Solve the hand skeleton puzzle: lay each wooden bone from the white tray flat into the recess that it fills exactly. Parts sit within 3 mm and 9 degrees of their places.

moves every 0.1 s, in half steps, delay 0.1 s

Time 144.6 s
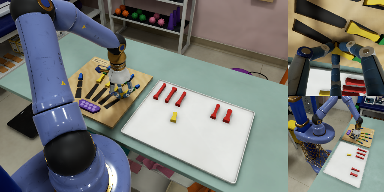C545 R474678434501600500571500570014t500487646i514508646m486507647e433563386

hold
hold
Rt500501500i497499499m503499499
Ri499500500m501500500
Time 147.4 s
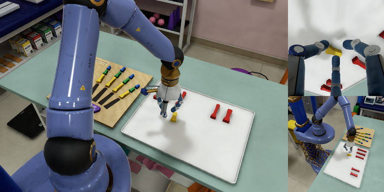C545 R523672405500600501533499594032t500476646i521512646m479512646e467554381

R527520484500492498500e521514513
R512512493e511508507
R504504498500500500500
hold
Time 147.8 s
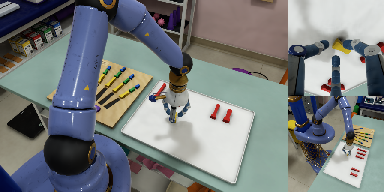C545 R528675401500600500528500596032t500476646i521512646m479512646e473556383

hold
R500508498
R500518498
R500520500
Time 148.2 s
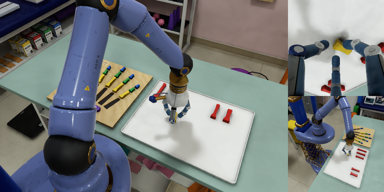C545 R528677401500600500528500596032t500476646i521512646m479512646e473556383

R498518500
R500512500
R500508500
hold
